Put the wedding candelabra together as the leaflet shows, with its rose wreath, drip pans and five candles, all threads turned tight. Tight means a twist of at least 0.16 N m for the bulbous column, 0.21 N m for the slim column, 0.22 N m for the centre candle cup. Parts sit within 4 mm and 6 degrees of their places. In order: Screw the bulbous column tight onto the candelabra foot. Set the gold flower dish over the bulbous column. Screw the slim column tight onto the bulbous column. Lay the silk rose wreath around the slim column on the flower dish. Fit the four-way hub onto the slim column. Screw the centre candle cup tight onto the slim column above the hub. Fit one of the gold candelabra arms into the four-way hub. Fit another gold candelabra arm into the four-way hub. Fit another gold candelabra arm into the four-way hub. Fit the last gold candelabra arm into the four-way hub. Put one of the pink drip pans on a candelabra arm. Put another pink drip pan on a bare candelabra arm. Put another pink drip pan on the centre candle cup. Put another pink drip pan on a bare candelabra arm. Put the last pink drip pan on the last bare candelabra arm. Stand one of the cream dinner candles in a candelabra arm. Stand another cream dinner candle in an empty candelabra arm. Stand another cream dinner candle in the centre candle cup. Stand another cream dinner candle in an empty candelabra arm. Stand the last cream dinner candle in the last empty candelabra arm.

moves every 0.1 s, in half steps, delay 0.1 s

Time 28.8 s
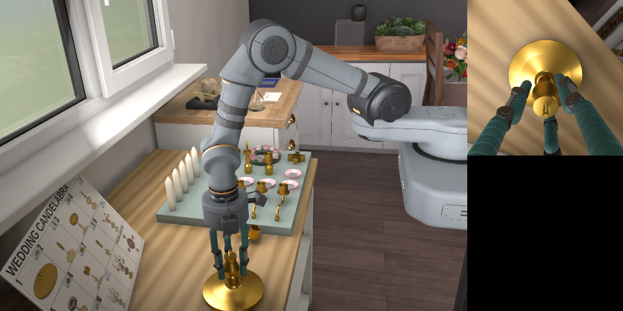C526 R485670449500600500597500476044e511544456

R500498500500388500500
R500500500500388500500
R500500500500388500500
R500500500498394502500
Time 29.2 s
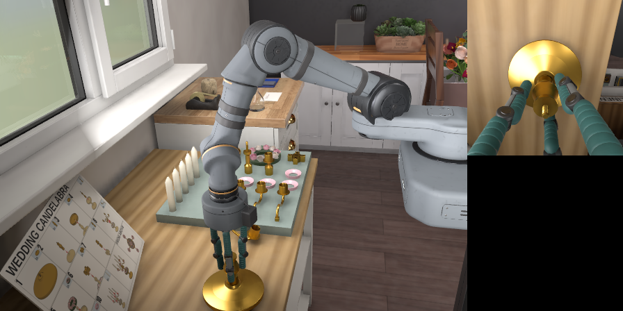C526 R485670449500600500582500558044e512545457

R500500500498434502500
R500500500500478500500
hold
hold
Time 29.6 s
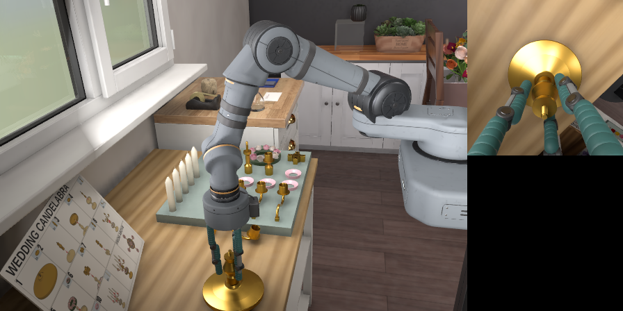C526 R485670449499600500543501590044e513545458

R500500500500508500489
R500500500500522500500
R500500500500558500500
R500500502500594500500
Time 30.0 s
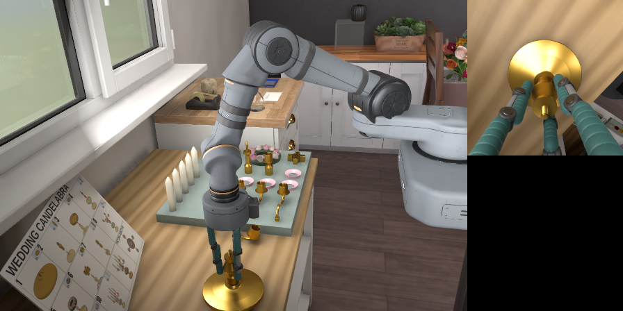C526 R485670449500600500550500587038e513545458

R500500502500610500500
R500500502500614498500
R500500502500614498500
R500500502502614498500
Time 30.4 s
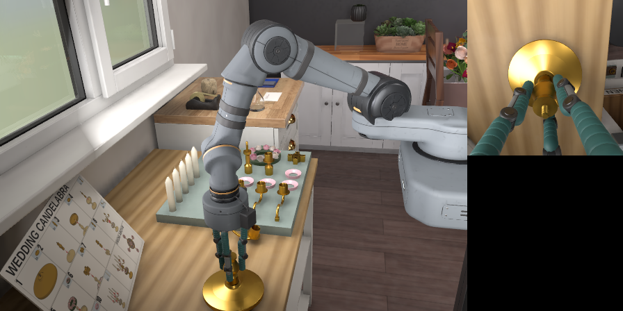C526 R485670449500600500596501527037e512545457

R500500502502614498500
R500500502500614500500
R500500502500614500500
R500500500500612498500
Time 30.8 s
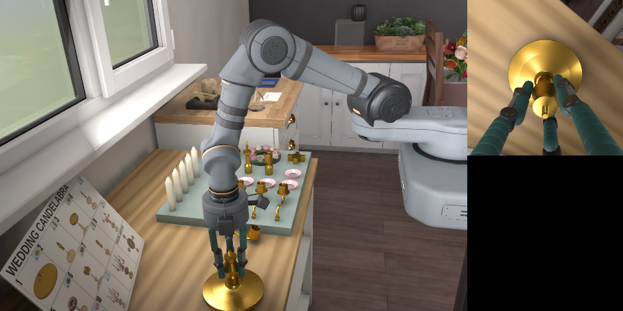C526 R485671449500600500583500444037e511544456

R500500500500612498500
R500500500500614498500
R500500500500614500500
R500500500502612500500
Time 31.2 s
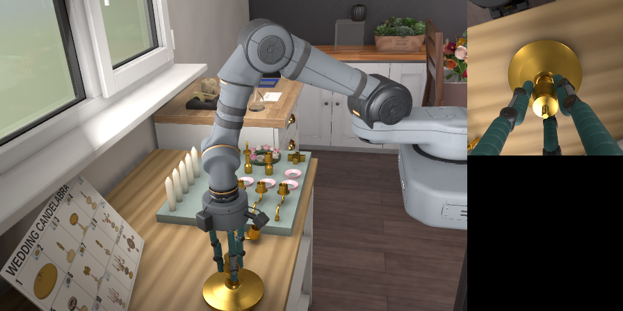C526 R485671449500600499512499401037e510544455

R500500500502612498500
R500500500500614498500
R500500500500614500500
R500500500502612500500
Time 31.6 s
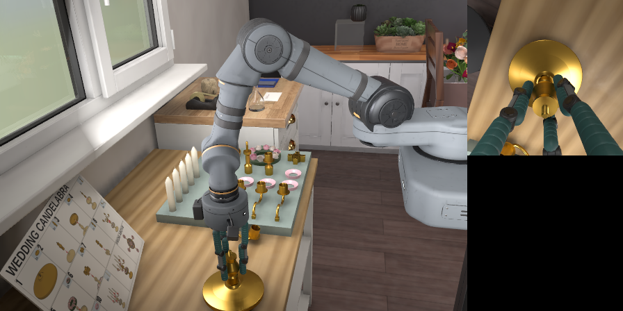C526 R485671449500600499432499426037e509543454

R498500500502612498500
R500500500500614498500
R500500500500614500500
R500500500502612500500
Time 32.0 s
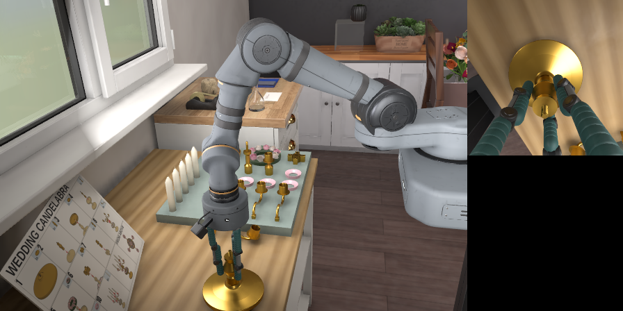C526 R485671449500600499400500503037e509543453

R500500500502612498500
R500500500502606498500
R500500500500566500500
R500500500500524500500
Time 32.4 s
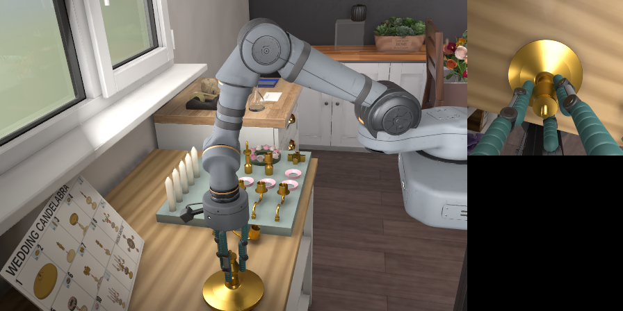C526 R485671449499600499435500576037e509543451

hold
hold
R500500500500492500510
R500500500500476500507
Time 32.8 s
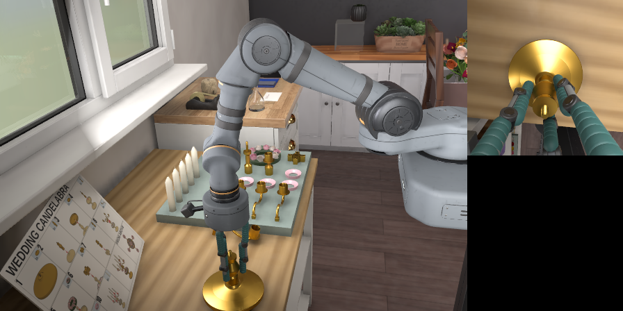C526 R485671449499600499444500583037e510543451

R500500500500438500500
R500500500500402500500
R500500500500386500500
R500500502498384500500
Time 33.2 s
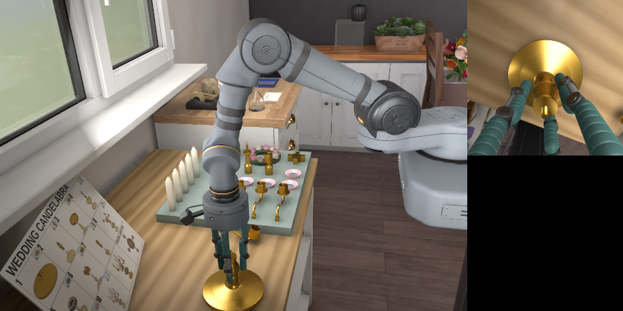C526 R485671449500600499414500551045e509543452

R500500500498382500500
R500500500498382500500
R500500500498382500500
R498500500498384502500
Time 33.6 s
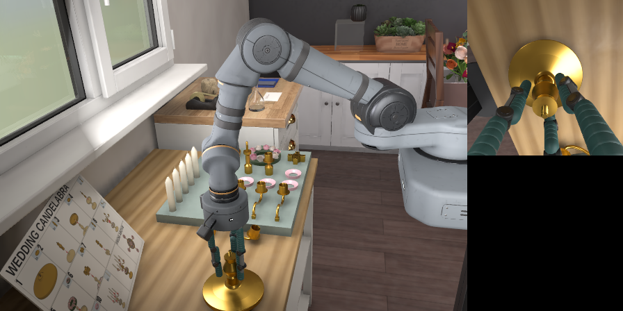C526 R485671449500600499406500465045e509543453

R498500500498384502500
R500500500500382500500
R500500500500382500500e508506513
R500500500500384500500
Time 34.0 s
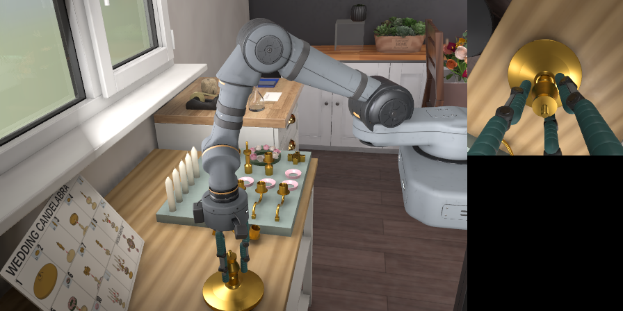C526 R485671449500600499469499405045e510543454

R503500504498384500500
R502500500498382500500
R500500498500382500500
R500500500500382500500
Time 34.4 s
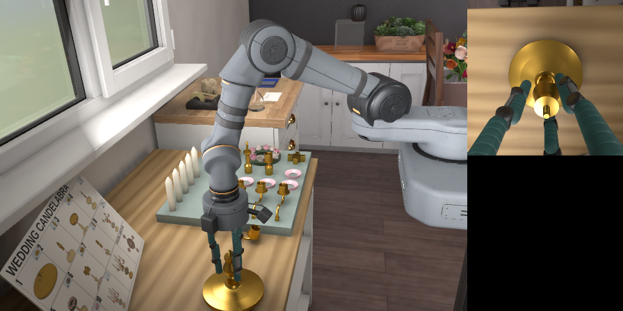C526 R485671449500600499554500416045e511544456

R500500502498384500500
R498500500498384500500
R498500500500382500500
R500500500500382500500
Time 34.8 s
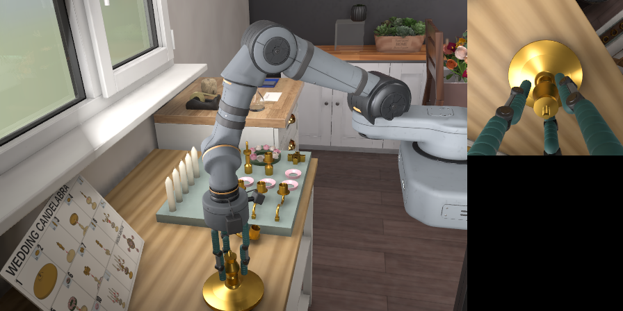C526 R485671449500600499599500489045e512545458

R500500500500382500500
R500500500500392500500
R500500500500434500500
R500500500500476500500
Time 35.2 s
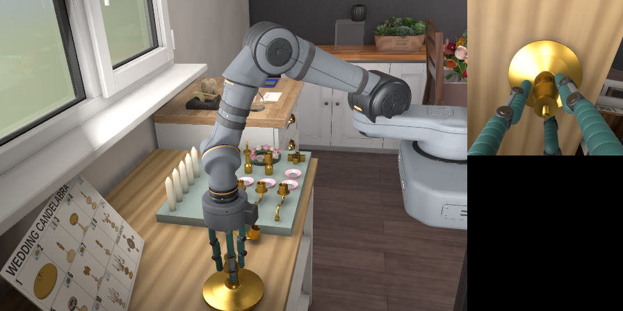C526 R485671449500600500572500569045e513546458

hold
hold
R500500500500508500480
R500500500500522500500
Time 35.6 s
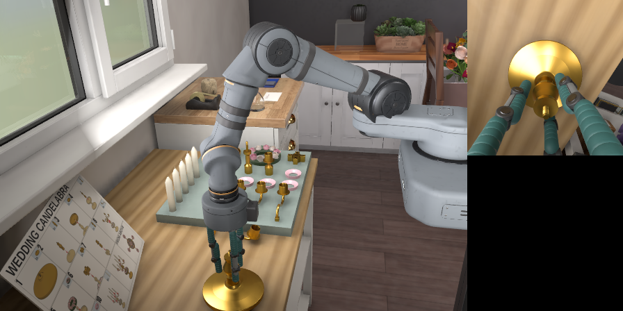C526 R485671449500600500564500577045e513546458

R500500500500556500500
R500500500500590500500
R500500502500606500500
R500500502500608500500
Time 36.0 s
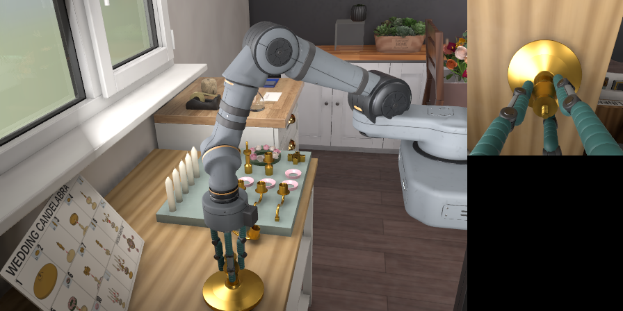C526 R485671449500600500589500545037e513545458

R498500502500608500500
R498500502500608500500
R498500502502608498500
R500500502502608498500
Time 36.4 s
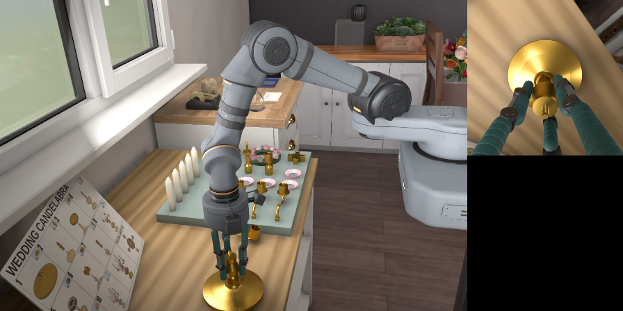C526 R485671449500600499594500466037e512545457

R500500502500608500500
R500500502500608500500
R500500502502608498500
R500500502502608498500
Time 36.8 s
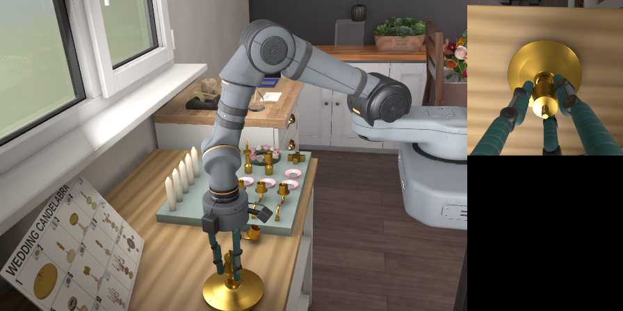C526 R485671449500600499539499408037e511544456

R500500502500608498500
R500500502500608498500
R500500502500608498500
R500500500500608498500
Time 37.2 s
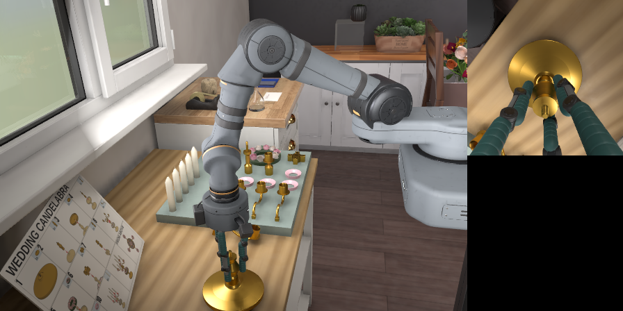C526 R485671449500600499459499409037e510544455

R500500500500606498500
R500500500500604498500
R500500500500594498500
R500500500500582498500
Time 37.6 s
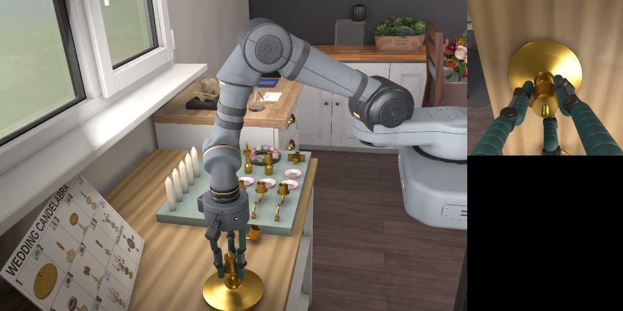C526 R485671449499600499406499466037e510543454

R500500500500570498500
R500500500500560498500
R500500500500552498500
R500500500500544498500
